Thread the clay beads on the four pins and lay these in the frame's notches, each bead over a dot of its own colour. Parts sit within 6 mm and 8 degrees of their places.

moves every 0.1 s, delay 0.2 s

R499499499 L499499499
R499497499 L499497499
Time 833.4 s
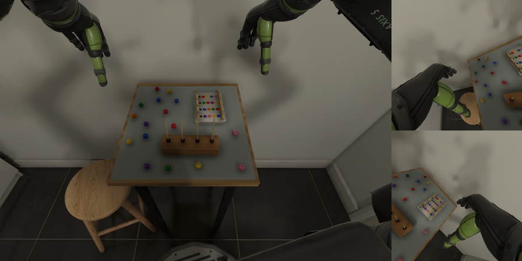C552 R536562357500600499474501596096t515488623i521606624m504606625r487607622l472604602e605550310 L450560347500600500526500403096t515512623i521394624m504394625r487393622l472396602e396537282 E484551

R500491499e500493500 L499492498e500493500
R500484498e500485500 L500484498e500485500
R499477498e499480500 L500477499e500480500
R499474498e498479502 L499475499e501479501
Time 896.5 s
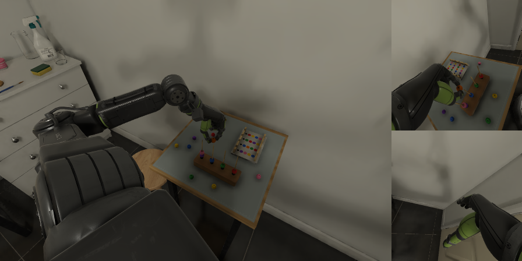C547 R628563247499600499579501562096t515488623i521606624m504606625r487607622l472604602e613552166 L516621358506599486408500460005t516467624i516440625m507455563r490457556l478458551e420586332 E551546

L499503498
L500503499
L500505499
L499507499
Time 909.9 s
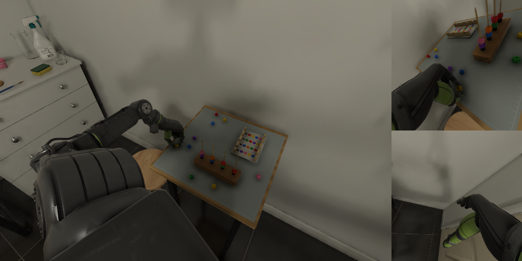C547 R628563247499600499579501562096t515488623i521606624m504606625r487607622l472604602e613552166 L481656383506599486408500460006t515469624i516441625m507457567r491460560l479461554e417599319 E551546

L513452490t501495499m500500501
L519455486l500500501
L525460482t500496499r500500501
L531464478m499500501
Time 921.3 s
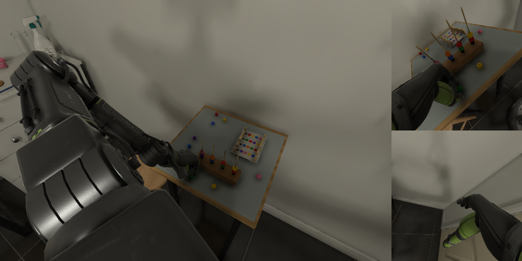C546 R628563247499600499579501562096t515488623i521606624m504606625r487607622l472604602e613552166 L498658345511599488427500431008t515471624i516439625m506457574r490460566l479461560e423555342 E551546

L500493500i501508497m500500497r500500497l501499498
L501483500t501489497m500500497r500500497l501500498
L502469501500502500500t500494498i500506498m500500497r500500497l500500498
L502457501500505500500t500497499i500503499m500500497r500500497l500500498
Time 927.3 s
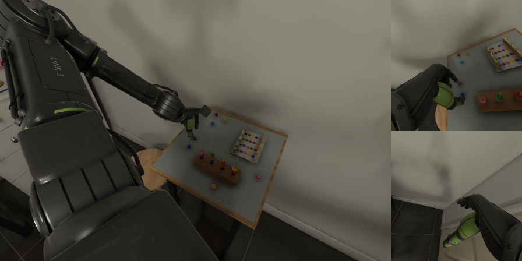C547 R628564247499600499579501562096t515488623i521606624m504606625r487607622l472604602e612552166 L500630375515599496475500403026t515481624i515425625m506457574r490460566l479461560e429532342 E551546

L494515505501482500500e494535504
L495516504500482500500e493543502
L496516504500483500500e490551498
L495518504500483501500e489559493
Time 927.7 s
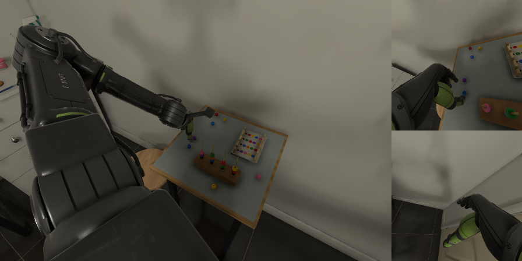C547 R628563247499600499579501562096t515488623i521606624m504606625r487607622l472604602e613552166 L497638379516599501504500400026t515481624i515425625m506457574r490460566l479461560e427549344 E551546

L496519502500483500500e494561490
L496521501501483500500e501558489
L497520501501485500500
L500519500500490500500
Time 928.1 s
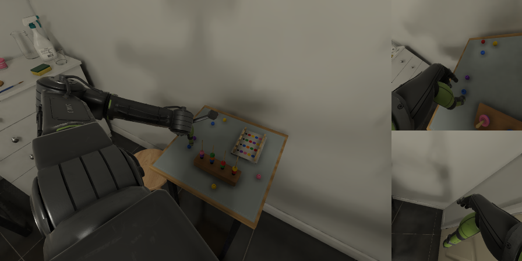C547 R628563247499600499579501562096t515488623i521606624m504606625r487607622l472604602e613552165 L495646380515599504527499404026t515481624i515425625m506457574r490460566l479461560e424568341 E551546

L500515499500495500500
L500507499501498500500
hold
hold
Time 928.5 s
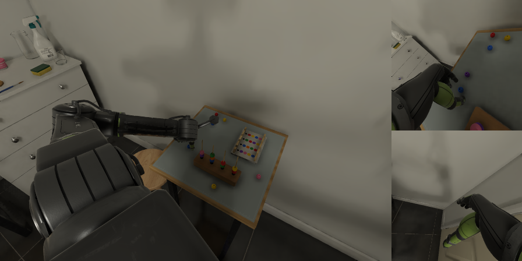C547 R628563247499600499579501562096t515488623i521606624m504606625r487607622l472604602e612552166 L495653381515599506540500408026t515481624i515425625m506457574r490460566l479461560e426584338 E551546

hold
L498504500t500491500i500509500
L496509501t500488500i500511500
L497510501t500488500i500512500
L499508500500500500500t500498500i500502500
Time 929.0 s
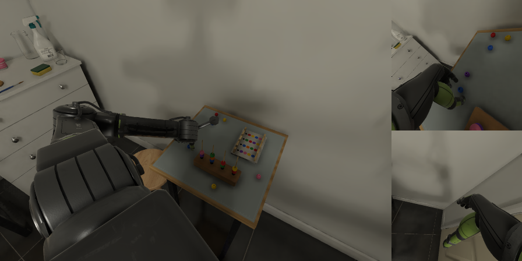C547 R628563247499600499579501562096t515488623i521606624m504606625r487607622l472604602e613552166 L495654381515599507540500408023t515479624i515427625m506457574r490460566l479461560e426585338 E551546

Lt500495498i501506498m500500499r500499498l500500498
Lt500501500i500501500m500500501r500499500l500499500
Lt501496499i501505499m500500499r500500499l500500499
Lt501493498i501508498m500500497r500500498l500499498
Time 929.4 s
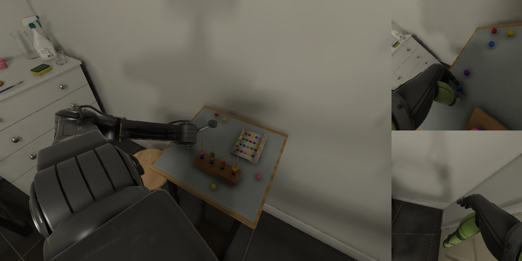C547 R628563247499600499579501562096t515488623i521606624m504606625r487607622l472604602e613552166 L494658382514599506540500408008t515469624i515437625m507457574r490460566l479461559e426587337 E551546

Lt501490497i502510497r500500497l501500497
Lm500500497r500500497
L499499499m500500497r500500497l501499498
Lm500500497r500500497l501500498
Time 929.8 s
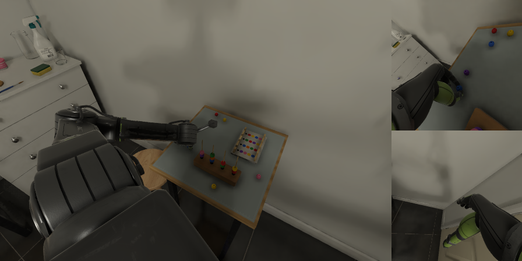C547 R628563247499600499579501562096t515488623i521606624m504606625r487607622l472604602e613552166 L494658381514599506540500408005t516467623i516440625m507456571r490460563l479460557e426587337 E551546

L500497499m500500497l500500498
L500489499m500500497r500499497l500500498
L500479499
L500474499500503500500m500500497r500499498l500499498
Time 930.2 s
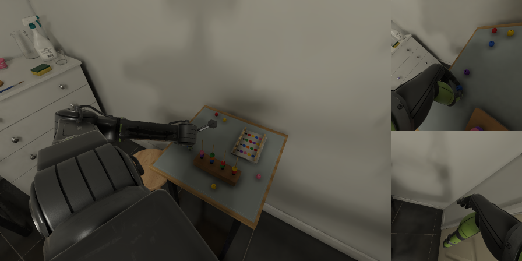C547 R628563247499600499579501562096t515488623i521606624m504606625r487607622l472604602e613552166 L494657381514599506540500408005t516467623i516440625m507456567r490460560l479460554e426585337 E551546

L501471498500508500500
L503469497500513500500m500499498r500499498l500499498
L505469495500516500500
L507470493500517500500
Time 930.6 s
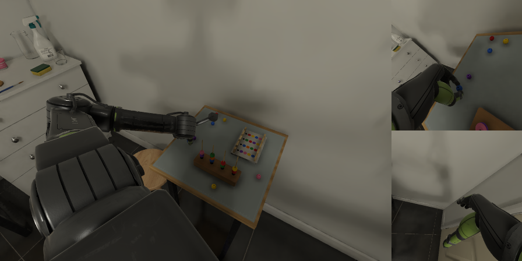C547 R628563247499600499579501562096t515488623i521606624m504606625r487607622l472604602e613552166 L495646381515599506532500405005t516467623i516440625m507456564r490459557l478459552e424571341 E551546

L509471492499518500500
L510473491499518500500
L511475490500517500500
L511478489500517500500
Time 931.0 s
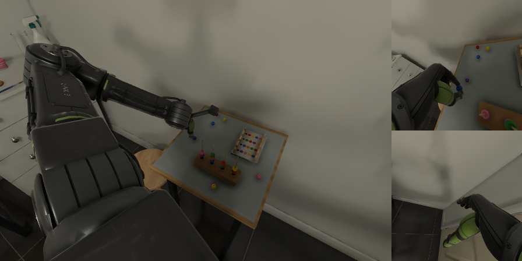C547 R628563247499600499579501562096t515488623i521606624m504606625r487607622l472604602e613552166 L498634378515599501506500400005t516467623i516440625m507455563r490458556l478459551e429542344 E551546

L512480488500518500500
L514481487500518499500
L515483486500518499500
L516485486500518500500
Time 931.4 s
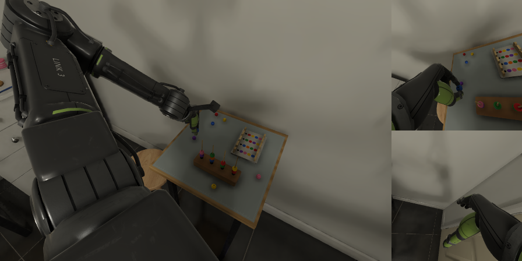C547 R628563247499600499579501562096t515488623i521606624m504606625r487607622l472604602e613552166 L504625373515599497479500402005t516467623i516440625m507455563r490458556l478459551e431529342 E551546

L517486485499518500500
L518488485499517500500
L518489484500518500500
L519491483500518499500e514486500
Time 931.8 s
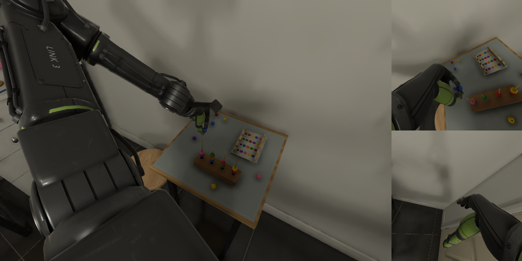C547 R628563247499600499579501562096t515488623i521606624m504606625r487607622l472604602e613552166 L511619367514599493454500411005t516467623i516440625m507455563r490458556l478459551e435522340 E551546

L519493483500517499500
L520494483500517500500
L521495482500518500500
L522498481500518500500
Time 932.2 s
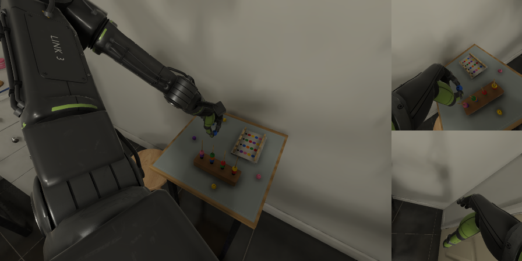C547 R628563247499600499579501562096t515488623i521606624m504606625r487607622l472604602e612552166 L519616360511599490432500427005t516467623i516440625m507455563r490458556l478459551e441517341 E551546

L522501480500518499500
L522504480500517499500
L520507482500515500500
L515510486499510500500
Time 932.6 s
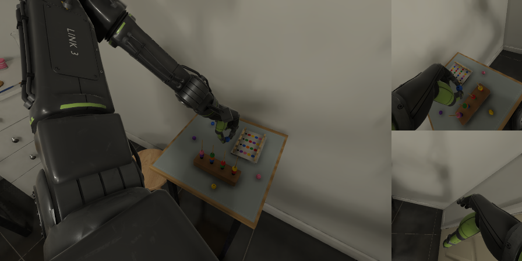C547 R628563247499600499579501562096t515488623i521606624m504606625r487607622l472604602e612552166 L528615352508599487416500445005t516467623i516440625m507455563r490458556l478459551e448515343 E551546

L509511491499505499500
L504507495500502499500
hold
hold
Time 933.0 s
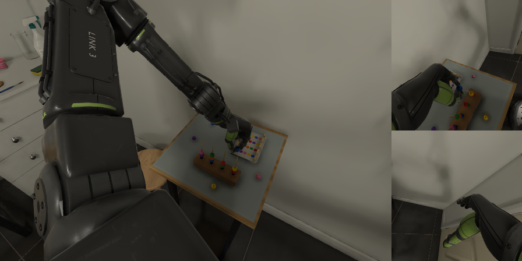C547 R628563247499600499579501562096t515488623i521606624m504606625r487607622l472604602e612552165 L535620346506599485408500460005t516467623i516440625m507455563r490458556l478459551e455520347 E551546

hold
L500501496
L501502494
L501503495
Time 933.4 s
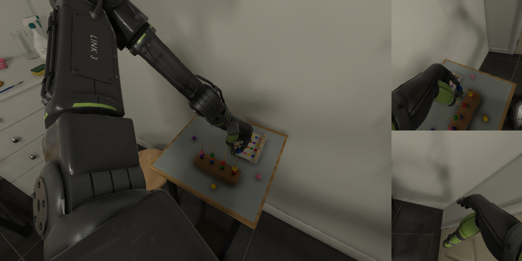C547 R628563247499600499579501562096t515488623i521606624m504606625r487607622l472604602e612552166 L535620346506599486408500460005t516467623i516440625m507455563r490458556l478459551e455520347 E551546

L500503498
L499503499
L499504499t502492498m500500499r499499500
L499505499
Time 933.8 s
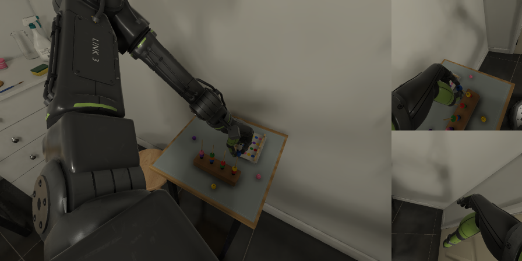C547 R628563247499600499579501562096t515488623i521606624m504606625r487607622l472604602e612552165 L536622344506599486408500460005t516467623i516440625m507455563r490458556l478459551e455523349 E551546

L499507500
L499512500
L500518499
L500522499
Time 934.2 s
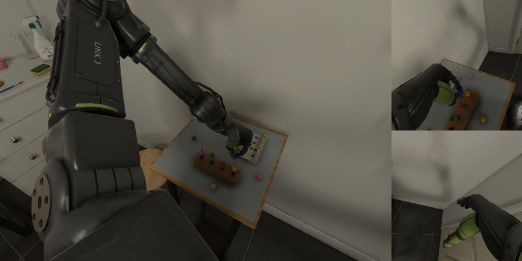C547 R628563247499600499579501562096t515488623i521606624m504606625r487607622l472604602e612552166 L535625344506599486408500460005t517467623i516440625m507455563r490457556l478459551e455526350 E551546

L500524500
L499521499
L499516499
L499507499
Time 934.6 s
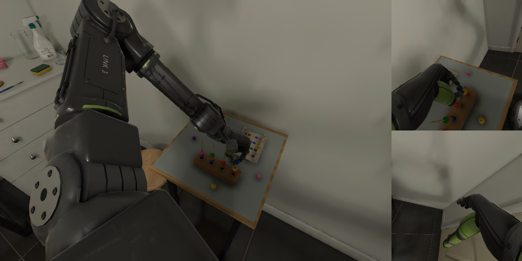C547 R628563247499600499579501562096t515488623i521606624m504606625r487607622l472604602e612552165 L536635344506599486408500460005t517467623i516440625m507455563r490457556l478459551e455538354 E551546

hold
L500499499
Lt499492498
hold
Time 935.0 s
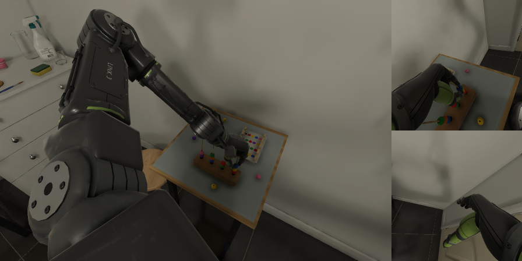C547 R628563247499600499579501562096t515488623i521606624m504606625r487607622l472604602e612552165 L536639344506599486409500460005t517467623i516440625m507455563r490457556l478459551e455541354 E551546

L499499500500501500500t499494498i500507498
L499498499t501498499i500502499
L499496499t501501500i500499500
L499489499t501503500i501497500
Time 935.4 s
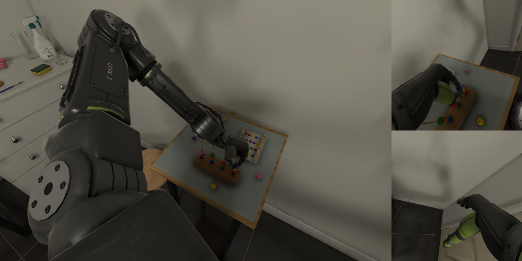C547 R628563247499600499579501562096t515488623i521606624m504606625r487607622l472604602e612552165 L536639344506599486408500460006t516468624i516440625m507455562r490457556l478459551e455540354 E551546

L500480499t500504500i500496500
L500468499e502465491
L500459499t499503500i499496500m500501504r500501502l500500502e505454485
L500460500t499503501i499497501m500502507r500502506l500501503
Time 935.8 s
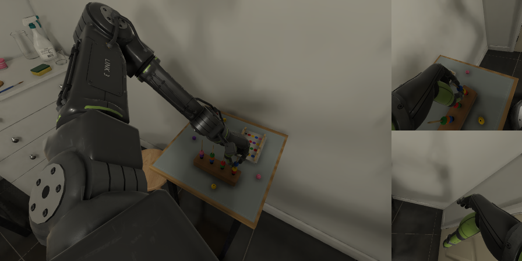C547 R628563247499600499579501562096t515488623i521606624m504606625r487607622l472604602e612552165 L536634344506599486408500460010t517471624i516437625m507455562r490457556l478459551e454536353 E551546

L499469499i499497501m500501509r500501505l501502506
L499483499
Lm500500502r500500502l500500503
Lm499500502r500500502l500500502
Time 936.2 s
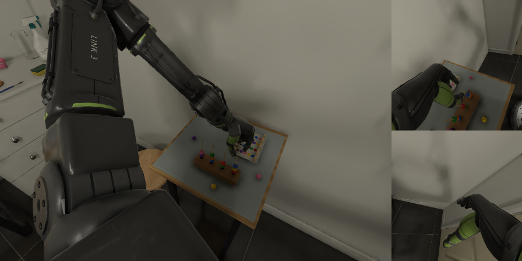C547 R628563247499600499579501562096t515488623i521606624m504606625r487607622l472604602e612552166 L536618344506599486408500460015t516475624i515432626m507457571r490459561l478460556e456517346 E551546

Lm499500502r500500502
Lr500500502l501500502
Lr500500502
L499498500501499500500m500499501
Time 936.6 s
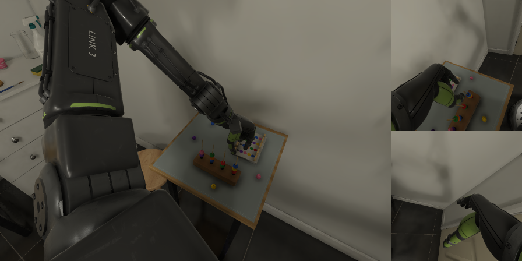C547 R628563247499600499579501562096t515488623i521606624m504606625r487607622l472604602e612552165 L536617344506599486408500460016t516475625i515431626m506457573r490459564l478461558e456517346 E551546

L500496506502498499500r500501501
L501491517504497497500
L500486529507495496500
L499480539510492495500e477509499
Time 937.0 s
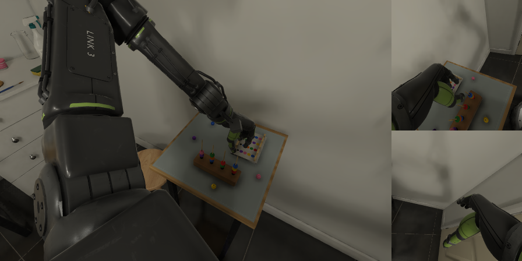C547 R628563247499600499579501562096t515488623i521606624m504606625r487607622l472604602e612552166 L536616347507599488409502459016t516475625i515431626m506457574r490459566l479460559e455517346 E551546

L496475549512489493500e470516499
L491471556513486493500e467520498
L485469561514484493500e466524497
L479468563513482494500e466531497
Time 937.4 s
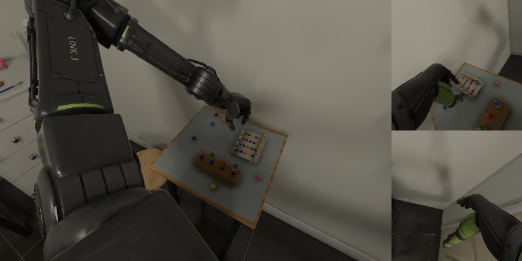C547 R628563247499600499579501562096t515488623i521606624m504606625r487607622l472604602e612552165 L535606370518598508418519446016t516475625i515431626m506456574r490460566l479460559e442523345 E551546

L473470562512480494500e468537497
L467475559509480495500e471543497
L464482553505480496500e479549499
L465491545501480497500e486552500
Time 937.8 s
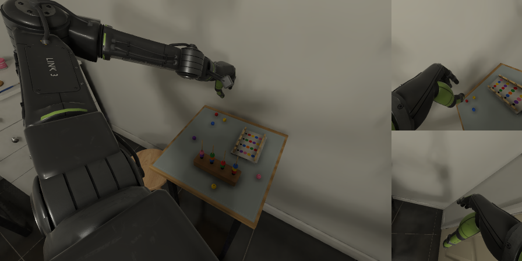C547 R628563247499600499579501562096t515488623i521606624m504606625r487607622l472604602e612552166 L525593398521593529439536430016t516475625i515431626m506456574r490460566l479460559e428538343 E551546

L470500536498482498500e496555502
L478509527494486499500e504555503
L486515518491489500500e514553505
L498517509489493500500e522549506
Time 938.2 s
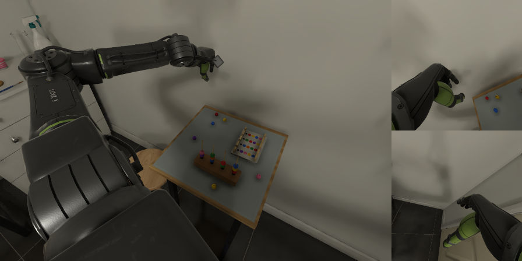C547 R628563247499600499579501562096t515488623i521606624m504606625r487607622l472604602e613552165 L513592414517593532459536416016t516475625i515431626m506456574r490460566l479460559e425555343 E551546

L508519502488497500500e528542507
L517517496488500501500e532536507
L523514491488502501500e534528507
L525509489489504500500e534522506
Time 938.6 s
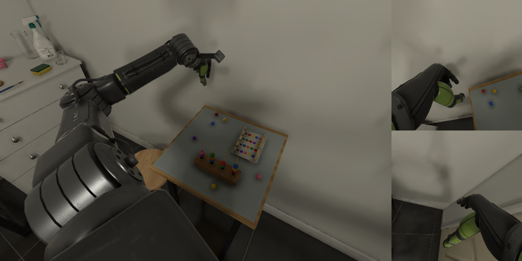C547 R628563247499600499579501562096t515488623i521606624m504606625r487607622l472604602e613552165 L514602417515598513465518408016t516475625i515431626m506456574r490460566l479460559e437579346 E551546

L525506488491506500500e532517505
L523504487493506500500e528512504
L520501488494505500500e523508503
L514500491496504500500e517504503
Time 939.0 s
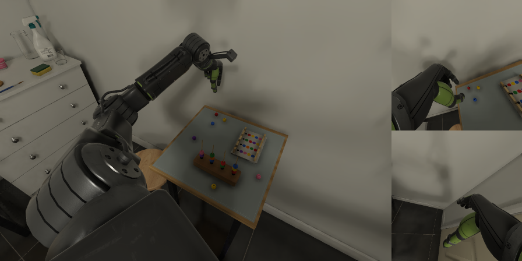C547 R628563247499600499579501562096t515488623i521606624m504606625r487607622l472604602e612552165 L525606411515599498458504409016t516475625i515431626m506456574r490460566l479460559e450587348 E551546

L507499495498503500500e510502502
L502498498
L500499499500500500500
hold
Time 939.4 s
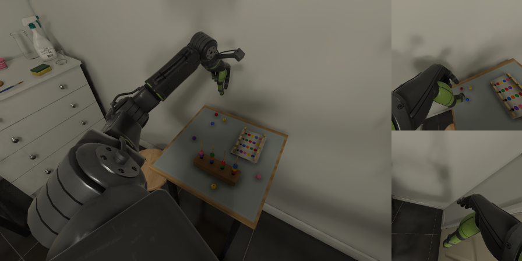C547 R628563247499600499579501562096t515488623i521606624m504606625r487607622l472604602e612552165 L529606409514599493454500411016t516475625i515431626m506456574r490460566l479460559e455589349 E551546

L499499499
Lt500505500i500495500
L501498501t500506500i500494500
L503501504
L505516508
L507532512
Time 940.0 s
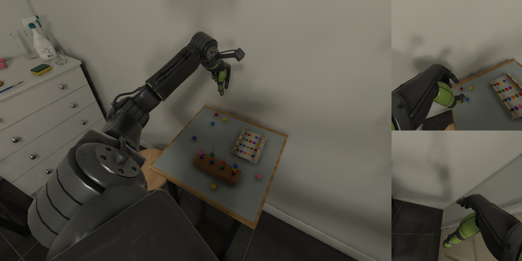C547 R628563247499600499579501562096t515488623i521606624m504606625r487607622l472604602e612552165 L530606409514599493454500411022t515478625i515428626m506456574r490460566l479460559e455589349 E551546

L508543513
L507547513
L507549512
L507549511
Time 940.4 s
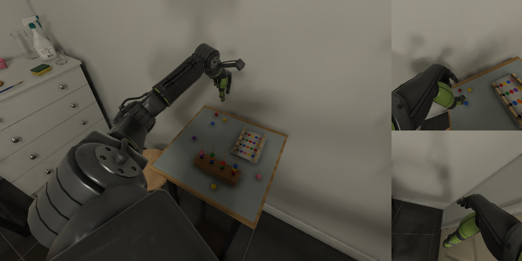C547 R628563247499600499579501562096t515488623i521606624m504606625r487607622l472604602e612552165 L533621415514599492454500411025t515481625i515425626m506456574r490460566l479460559e461594347 E551546

L506548510
L506546510
L504538507
L503526504
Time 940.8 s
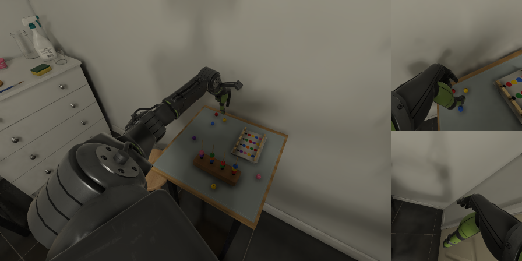C547 R628563247499600499579501562096t515488623i521606624m504606625r487607622l472604602e612552165 L536643420514599492454499411025t515481625i515425626m506456574r490460566l479460559e469599345 E551546

L501513502
hold
hold
hold
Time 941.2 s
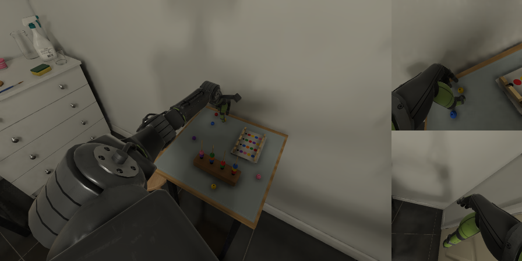C547 R628563247499600499579501562096t515488623i521606624m504606625r487607622l472604602e612552165 L538653422514599492454500411025t515481625i515425626m506456574r490460566l479460559e473600344 E551546

L499501499
L498505500
L498507500
L499507500
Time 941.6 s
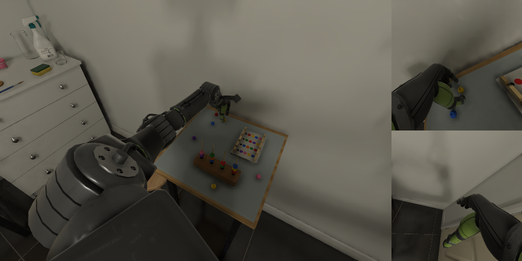C547 R628563247499600499579501562096t515488623i521606624m504606625r487607622l472604602e612552165 L537655422514599493454500411025t515481625i515425626m506456574r490460566l479460559e473600344 E551546

L500506499
L500504499
hold
hold
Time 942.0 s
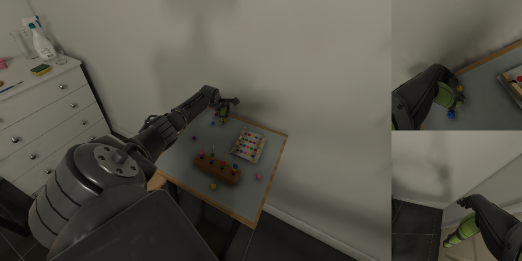C547 R628563247499600499579501562096t515488623i521606624m504606625r487607622l472604602e612552165 L537658423514599493454500411025t515481625i515425626m506456574r490460566l479460559e474601343 E551546

Lt500492500i500507500
L500499500t500486500i500513500
Li500513500
Lt500495499i500505499
L499499499t500493498i501507498m500500497r500500497l500500498
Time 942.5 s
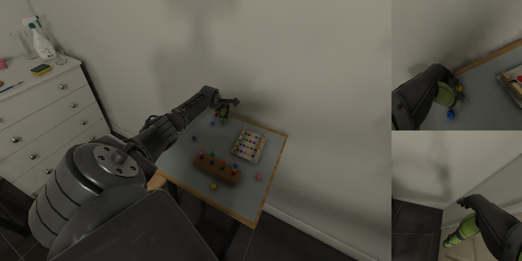C547 R628563247499600499579501562096t515488623i521606624m504606625r487607622l472604602e612552165 L537658423514599493454500411012t515472625i515434626m506456574r490460566l479460559e475601344 E551546

hold
L499497499m500500497r500500497l500500497
L499489499m500500497r500500497
L499480497m500500497l501499498
